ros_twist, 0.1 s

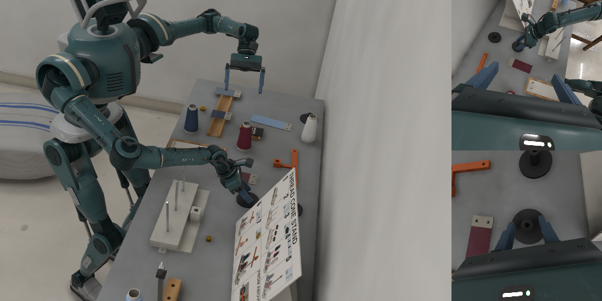R 621 51 30, 49 36 -79, 59 -80 0, 48. L 449 254 295, 36 -63 -69, -87 -49 0, 110. Base. Camera 1197 -1261 1283, -37 71 -60, 85 52 9

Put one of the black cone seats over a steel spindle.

right_twist: {linear: {x: 0.003, y: 0.001, z: -0.013}, angular: {x: 0.00, y: 0.00, z: 0.00}}
right_gripper: {position: 0.048}
left_twist: {linear: {x: 0.000, y: 0.000, z: 0.000}, angular: {x: 0.00, y: 0.00, z: 0.00}}
left_gripper: {position: 0.110}
cmd_vel: {linear: {x: 0.000, y: 0.000}, angular: {z: 0.00}}
